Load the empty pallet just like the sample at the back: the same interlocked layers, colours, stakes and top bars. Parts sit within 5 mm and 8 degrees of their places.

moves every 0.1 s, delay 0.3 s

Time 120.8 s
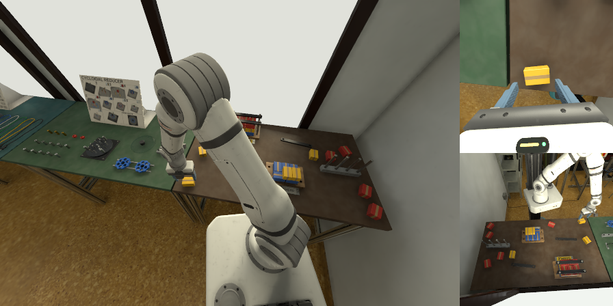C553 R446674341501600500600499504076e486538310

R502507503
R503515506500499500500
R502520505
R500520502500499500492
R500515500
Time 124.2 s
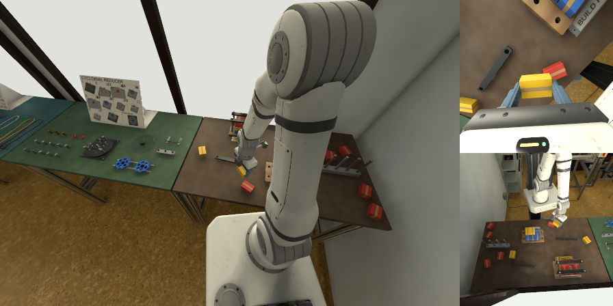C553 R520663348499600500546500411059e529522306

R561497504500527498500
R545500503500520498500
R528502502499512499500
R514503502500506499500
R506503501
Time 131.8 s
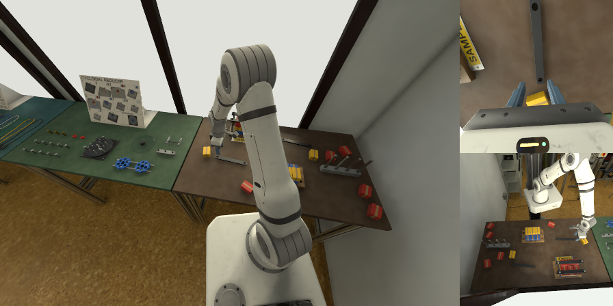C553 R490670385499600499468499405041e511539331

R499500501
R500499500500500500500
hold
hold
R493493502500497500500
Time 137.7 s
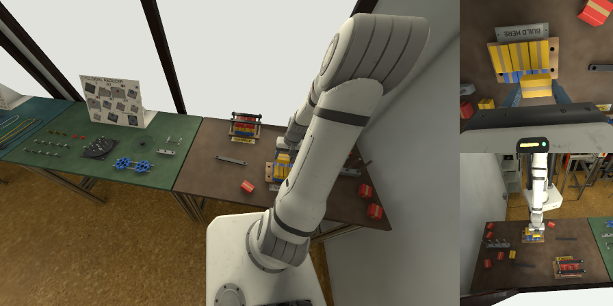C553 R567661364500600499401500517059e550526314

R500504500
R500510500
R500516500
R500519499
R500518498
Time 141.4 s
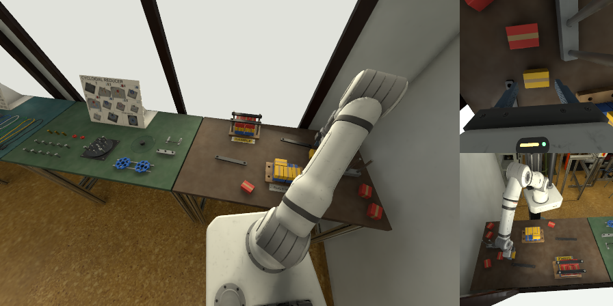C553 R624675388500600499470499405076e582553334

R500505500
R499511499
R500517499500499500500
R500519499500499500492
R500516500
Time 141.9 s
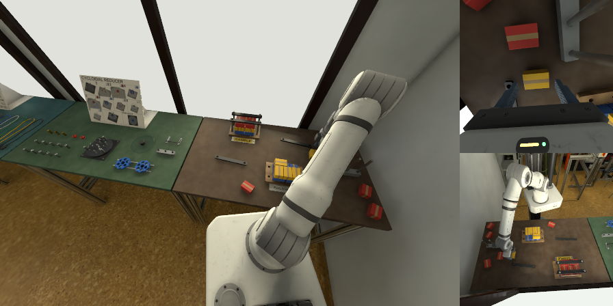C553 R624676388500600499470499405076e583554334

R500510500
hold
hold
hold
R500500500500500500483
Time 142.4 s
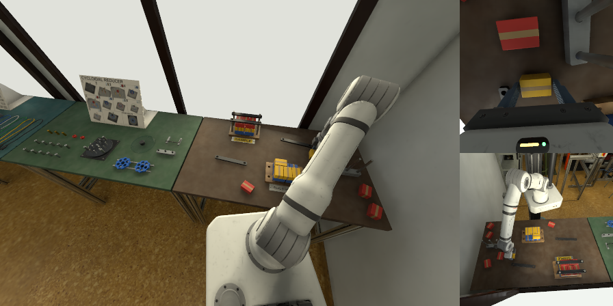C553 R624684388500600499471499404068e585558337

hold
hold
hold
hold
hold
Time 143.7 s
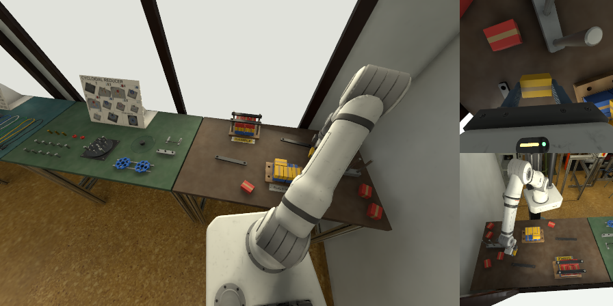C553 R617674383500600500448500414059e579548331

R466483476500538500500
R467484476500537500500
R468488477500536501500
R471491479500533501500
R478497484500525500500
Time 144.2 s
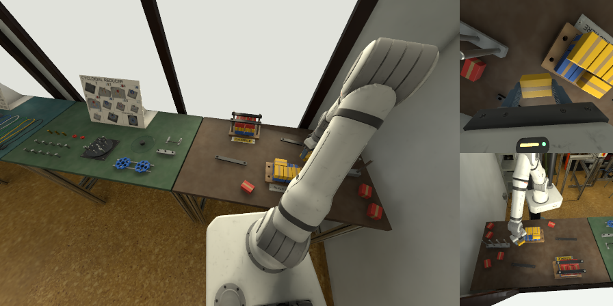C553 R600663371500600500406500465059e567534320

R486501490500516500500
R493503495499508501500
R498503499
R500502500500501500500
hold
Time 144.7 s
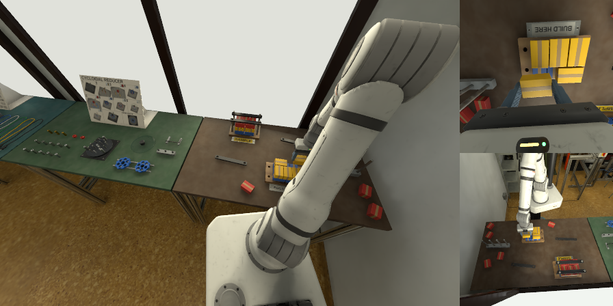C553 R587660361500600500401500514059e559527312

hold
R499506500
R499512500499501501500
R499518499
R500520499
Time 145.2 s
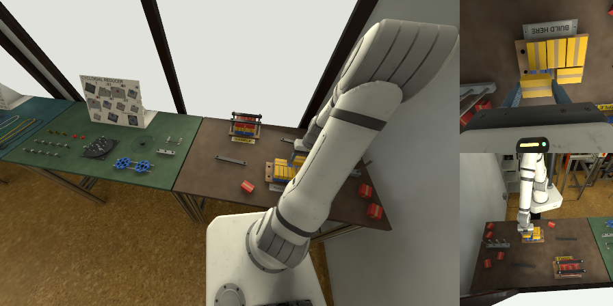C553 R587661361500600500402500518059e559528313

R500519499
R500515499
R500509499
R500505499501500500515
R500503500501500500506
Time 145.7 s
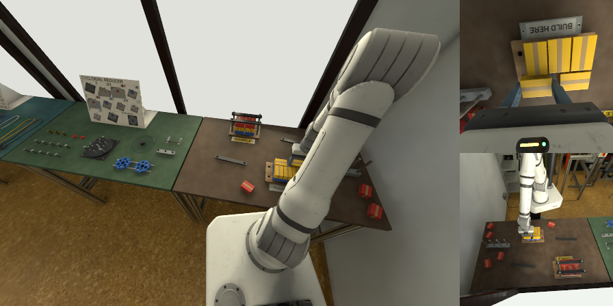C553 R587669361499600499402499518059e563532319

R500502500500500500500
R500500500
hold
hold
hold
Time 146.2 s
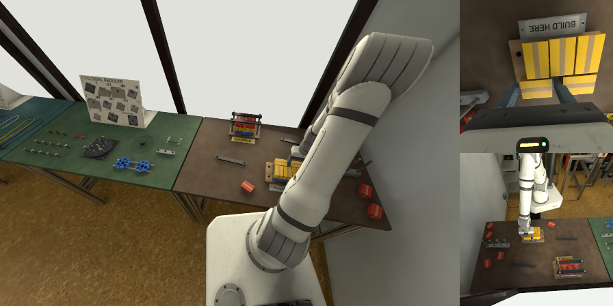C553 R586672360499600499402499519067e564533320

hold
R500496499500500504500
R501493499501500508500
R501493499502500512500
R501494499503500513500
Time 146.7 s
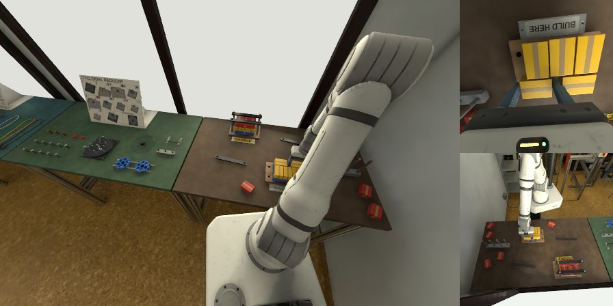C553 R586672360499600499402499518065e564533320

R500496500502500511500
R499498500502500508500
R495499501
R492499501500500502500
R490499502
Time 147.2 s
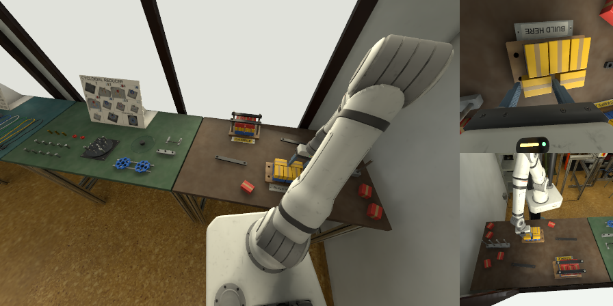C553 R586669360480598503404479518065e568533318

R491500502
R494500501
R496500501
hold
hold
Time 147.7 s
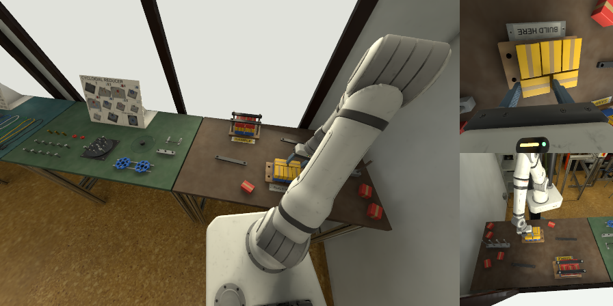C553 R583669361477597503404477518065e568533318

hold
hold
R502497499
R503493499
R503485500
R505478502500499499491
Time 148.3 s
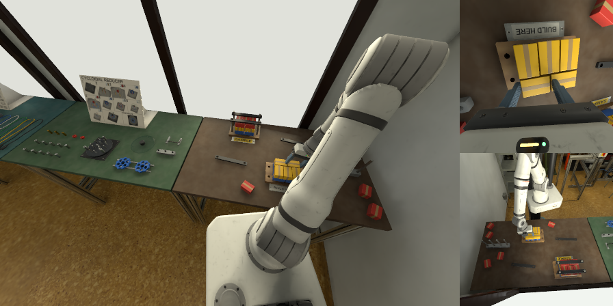C553 R582669361477597503404477518065e568533318

R521475508500498498500
R541477515500496497500
R556486520500495496500
R561496522501494496500
R563503522501494495500
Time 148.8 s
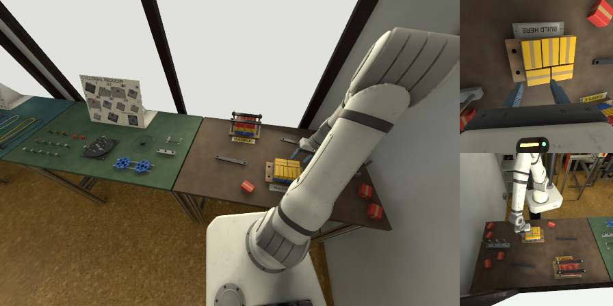C553 R589659363479598503404478516056e566530314

R564507522500494495500
R563509523500494495500
R562511523500494495500
R562513522500494495500
R562515522500494495500
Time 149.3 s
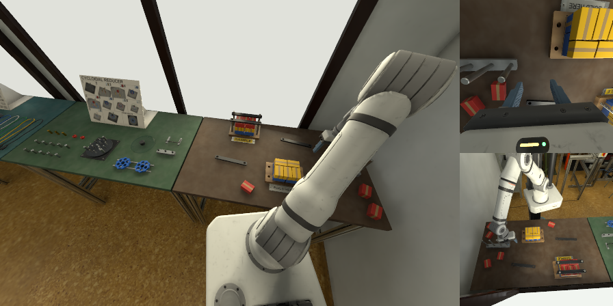C553 R620658374485599501401485506056e579539320

R562517523501494494500
R561518523501494494500
R559520521500494495500
R554521519500495496500
R540519515500496496500
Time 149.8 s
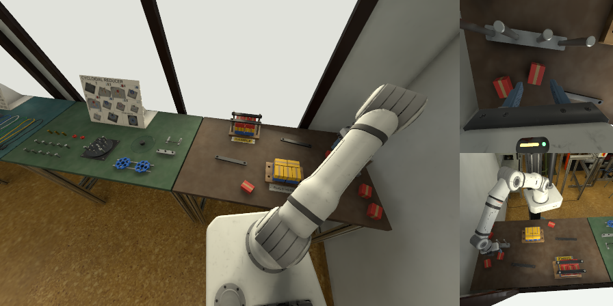C553 R651665386494600500400494495056e595559329

R525514510
R512509505
R505506502
R501503501
hold
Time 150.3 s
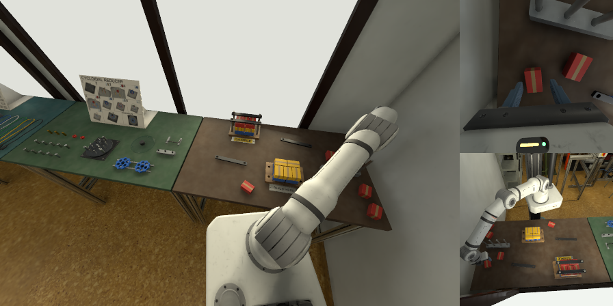C553 R672674394499600500401499488056e607585335

hold
hold
R500505502500499500500
R500510504
R500517504
R500519502500500500491
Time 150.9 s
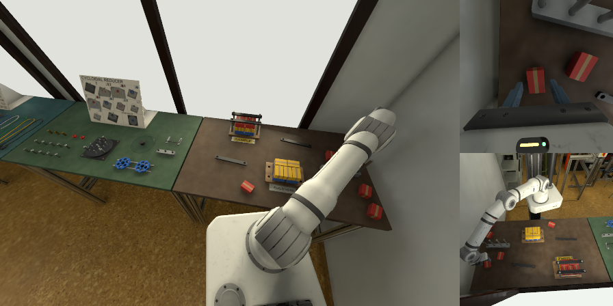C553 R673675394499600500401499488056e607588335

R500516500
R500510500
hold
hold
R500500499500500500484
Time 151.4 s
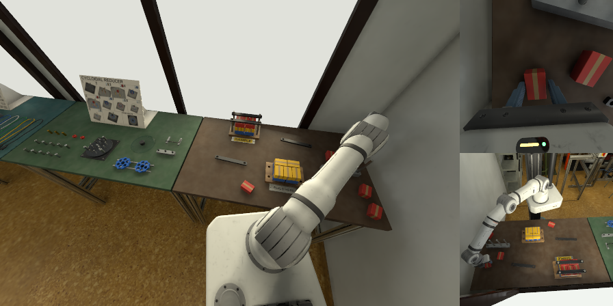C553 R673683395499600500401499487047e608594337

hold
hold
R500500500
hold
R500500500500500500490
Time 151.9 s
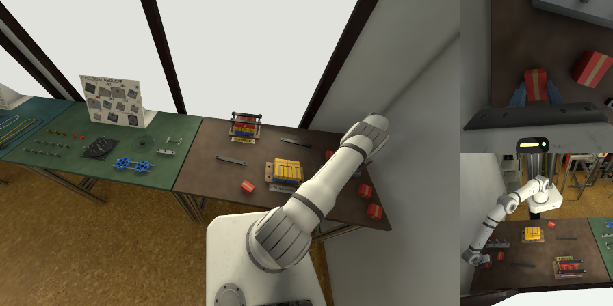C553 R673683395499600500401499487039e608594337

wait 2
R500488500
R496476499
R480465494500501500500
R460463488500503500500
R445466484500504500500
R437473481500505500500
R435481480499506501500
R433484480499506501500
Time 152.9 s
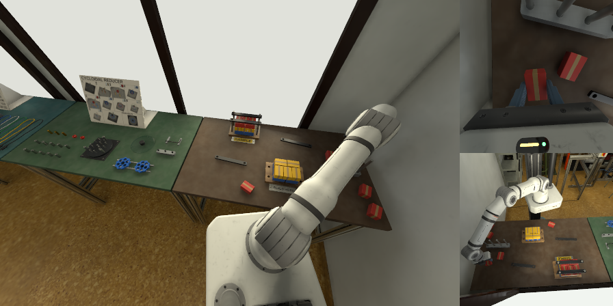C553 R665672393499600500401499489039e603577334

R433486481500505501500
R433488480500505501500
R433489480500505501500
R433491480499506501500
R432492481499506501500
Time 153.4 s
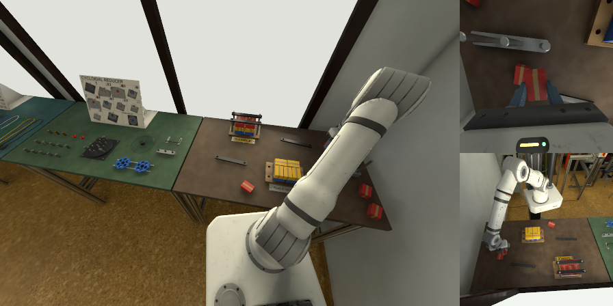C553 R632662383500600500400500499039e583547327

R432494481500505501500
R432495480500505500500
R433496480500506500500
R435498481500506501500
R441501483500505501500
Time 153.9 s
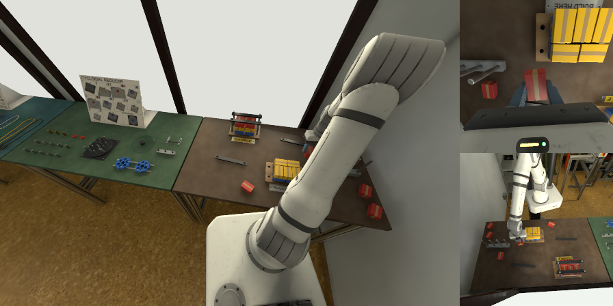C553 R598657372500600500400500508039e564532318

R456504488500503501500
R472505493500502501500
R486505497
R494503499
hold
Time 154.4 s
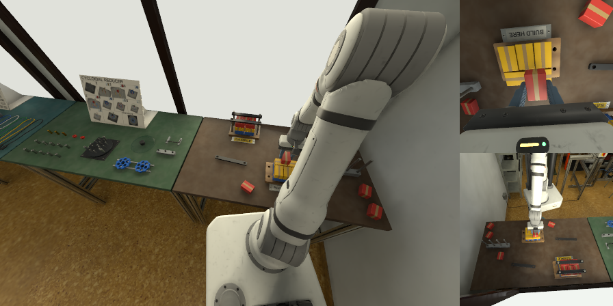C553 R568657363500600500401500517039e549524310

hold
R501500500
hold
R500501500
R500505500499500500500
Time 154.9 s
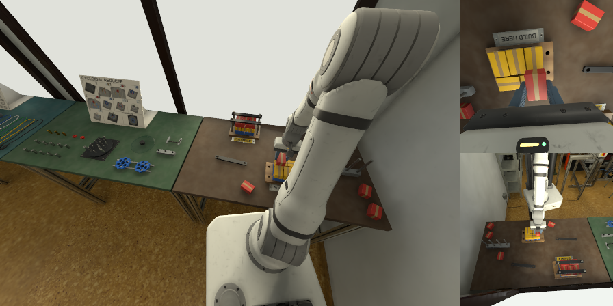C553 R564658362500600500402500518039e548524310

R500509500
R500511500
R500510500500499500500
R500507500
R500504500500500500514
R500502499500500500508
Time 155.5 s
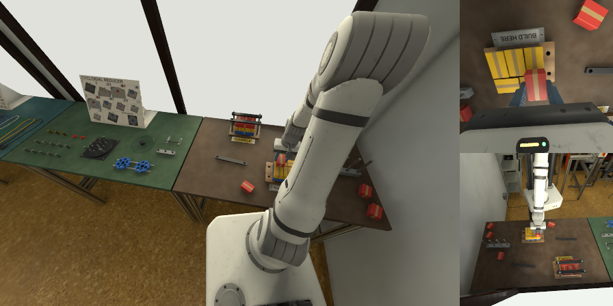C553 R564662362499600499402500518039e549526313

hold
hold
hold
R500500500
hold
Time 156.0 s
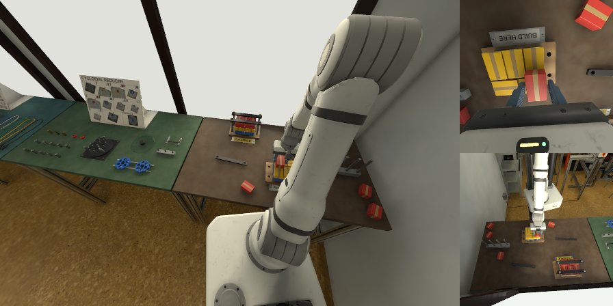C553 R564664362500600499401500517050e549527315

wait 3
R500489500
R498479498500501500529
R487470490498505501500
R472470481495509503500
R457487473493514505500
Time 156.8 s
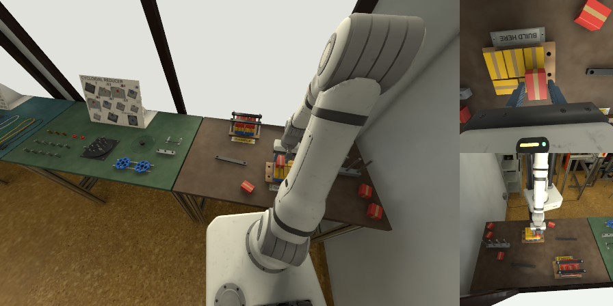C553 R564661362499600499402500517047e549526314

R448509468491517505500
R446525465490519505500
R447531466490518505500
R451534468491517504500
R456535472491515503500
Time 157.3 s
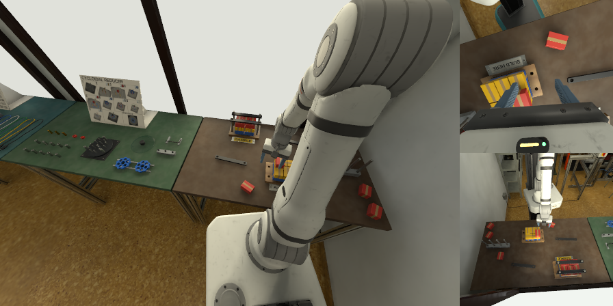C553 R546656350493599489408497538076e542521304

R468531479493511502500
R481523487496507502500
R492514494
R497507497
hold
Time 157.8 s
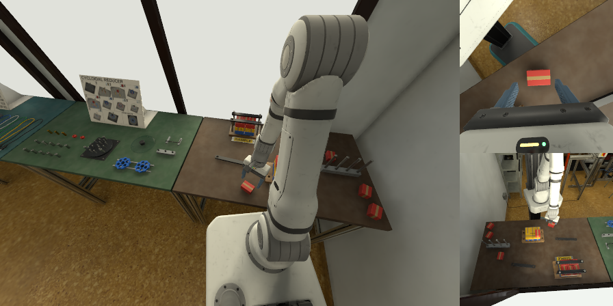C553 R525672336484596478420501560076e535527318

hold
R500500500
hold
R500501500
R500505501
R499511501
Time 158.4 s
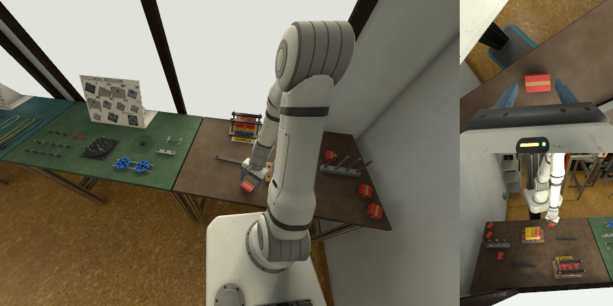C553 R523675335483596478421500562076e534529322

R499516501
R500519500499500500492
R500515500
R500510500500500500500
R500504500
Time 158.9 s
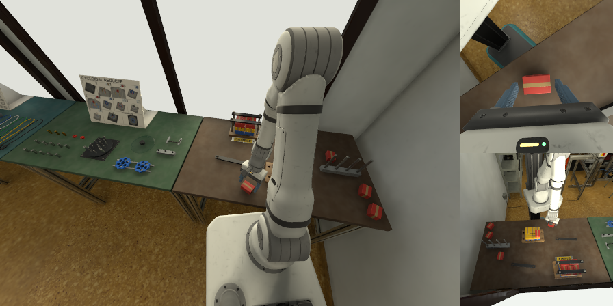C553 R523680335483596478421500562076e533532327

hold
hold
R500500500500500500483
hold
hold
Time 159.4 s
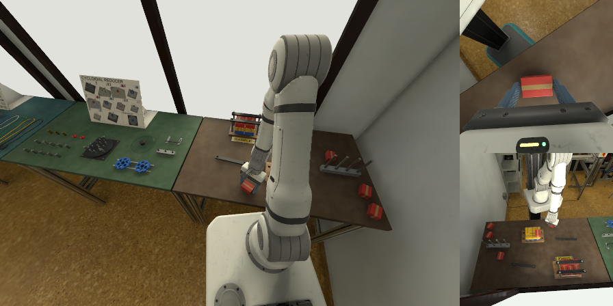C553 R523684335483596477421500562068e533536332

hold
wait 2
R500489500
R501476500500501500500
R508459503500505499500
R517448507501510499500
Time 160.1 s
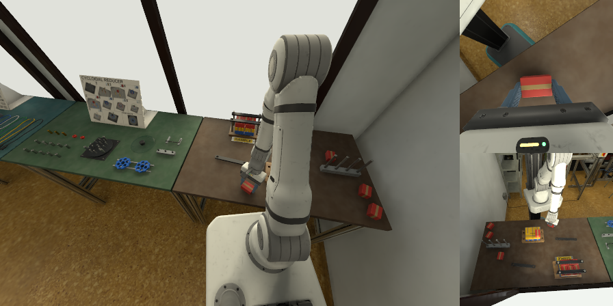C553 R523683335483596477421500562059e533536332

R532448515501518498500
R543455520501525498500
R553466525501531498500
R557474526501534498500
R559482527501535499500
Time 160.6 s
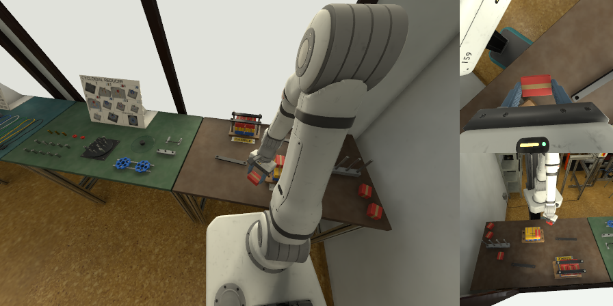C553 R532661340481597482434501575059e538523310

R560488527500535500500
R558496527500534502500
R553502524500531502500
R538506517500523502500
R523508511500514501500
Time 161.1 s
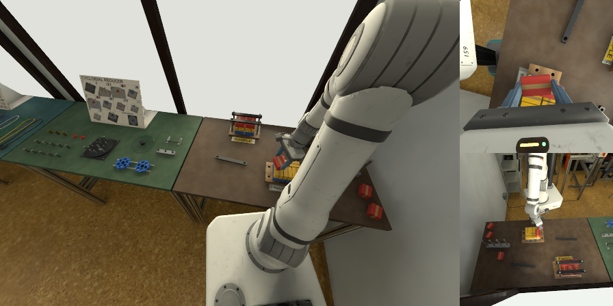C553 R561650353475597496488501599059e549521302

R510507505500507500500
R504505502
hold
hold
hold
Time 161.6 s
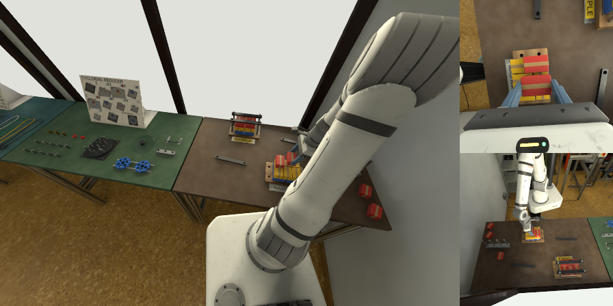C553 R575653360473596504518501598059e559525307

R500500500
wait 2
R499502501501500501500
R498505501
R498512501500500501500
R499518500
R499519500
R499515500
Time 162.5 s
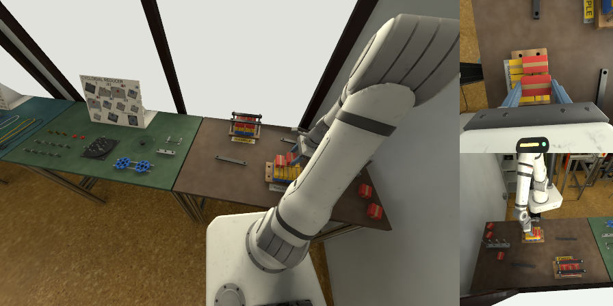C553 R575654360472596505518500598059e560526308

R499509500
R499505500500500500514
R500502500500500500508
hold
hold
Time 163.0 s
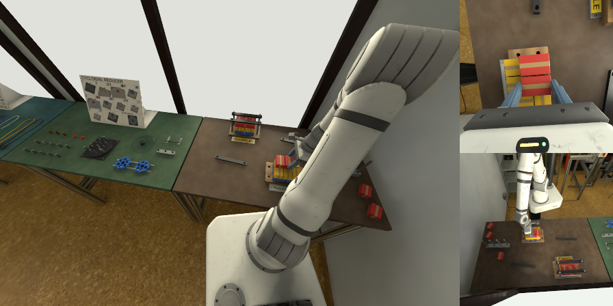C553 R574662360471596504517501598059e563529314

hold
hold
hold
hold
R501488499
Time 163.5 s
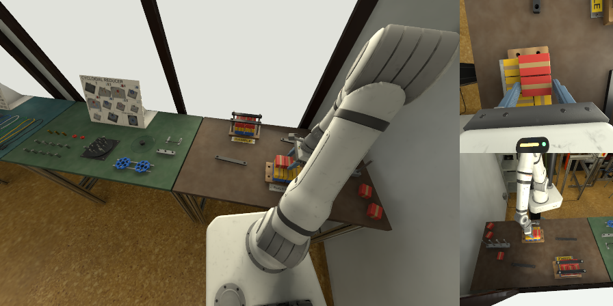C553 R574663360471596504517501598067e563529314

R506477497500501499509
R524474486498503497500
R544480474496506495500
R559491466495508493500
R563499463495509492500
R563506462495509492500
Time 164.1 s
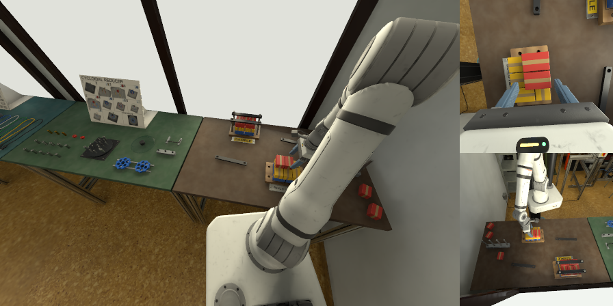C553 R578656358473596504519501598076e562526309

R564510462496509492500
R564513463496509491500
R563514463496509491500
R562515463496510491500
R562517463496510491500
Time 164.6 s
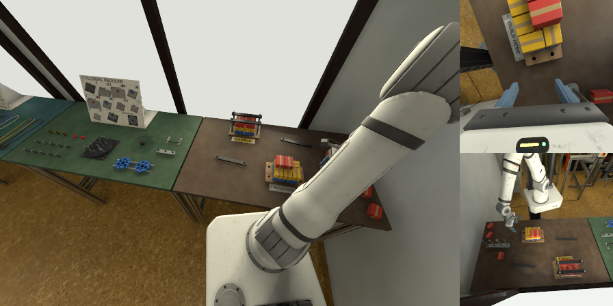C553 R609655340486599500534505594076e571527301

R563518463497509491500
R562519464497508491500
R560521464497509491500
R556523467498508492500
R544521474498506493500
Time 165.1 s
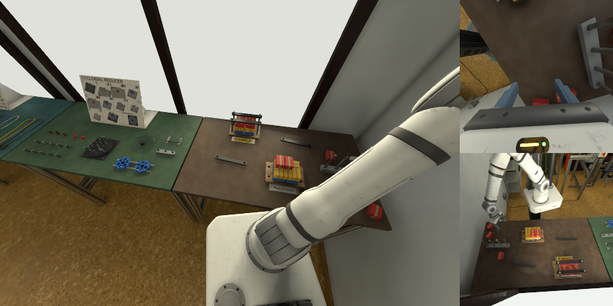C553 R641663321500600495550504586076e587534297

R531517482499504495500
R516511492
R507507496500501498500
hold
R500501500
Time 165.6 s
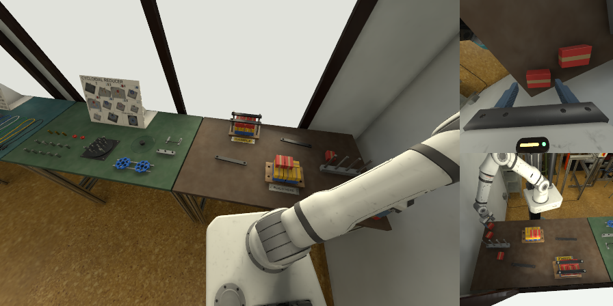C553 R666673307510599491561501579076e602544293

hold
hold
R500506501
R501512502
R501518502
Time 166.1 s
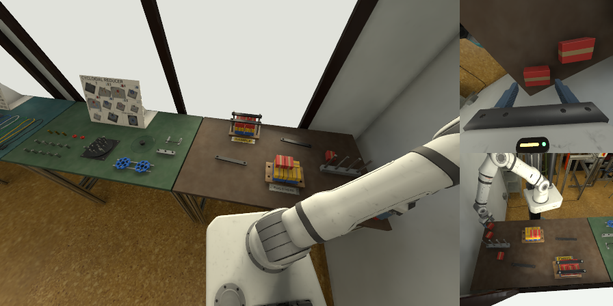C553 R667675306512599491561499579076e604546293

R501519501500500500492
R500516500
R500510500
hold
hold
